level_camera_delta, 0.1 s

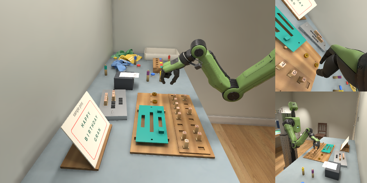R 162 369 908, -2 94 33, -100 -4 6, 11, tips 15 28 124, 15 65 125, 6 43 74, -10 40 66. Base. Camera 482, 1 42 91, 100 -3 0

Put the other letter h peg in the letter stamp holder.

R500500500500500500499t500500500i500500500m500500500r500500500 B466500500
